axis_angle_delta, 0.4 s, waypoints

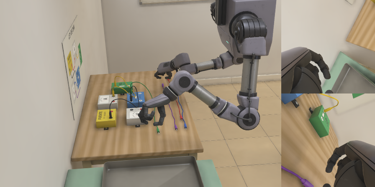R 334 -462 58, 2 -54 -84, 96 -22 16, 10, tips 15 29 109, 22 64 110, 5 43 74, -11 40 66, -27 38 59. L 460 362 205, 21 38 -90, -96 24 -12, 10, tips 15 -29 108, 22 -64 109, 5 -44 74, -11 -40 66, -27 -38 59. Base. Camera 505 1578 918, -1 -91 -42, -100 4 -6

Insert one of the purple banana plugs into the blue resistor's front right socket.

right position: 0.0 -1.5 -4.3; rotation: -0.94 -0.25 -0.24 13.8; thumb: 0.0 -0.1 0.0; index: 0.0 0.1 0.0; middle: 0.0 0.0 0.0; ring: 0.0 0.0 0.0; little: 0.0 0.0 0.1
left position: 0.0 -0.1 -0.1; gripper: 1.1; thumb: -0.1 0.1 0.0; index: 0.0 -0.1 0.0; middle: 0.0 0.0 0.0; ring: 0.0 0.0 -0.1; little: 0.0 0.0 0.0
base: 0.0 0.0 0.0
